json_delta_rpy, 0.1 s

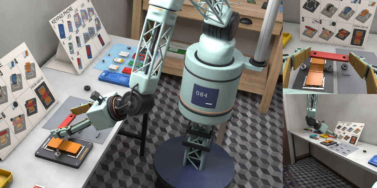R 742 -438 104, -4 -84 -55, -100 4 1, 135. Camera 1781 153 1051, -79 -23 -56, -32 94 7

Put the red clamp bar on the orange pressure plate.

{"arm": {"position": {"x": 11.7, "y": 5.9, "z": -4.8}, "rotation": {"roll": 0.0, "pitch": 0.1, "yaw": 0.5}, "grip": 0.73}}
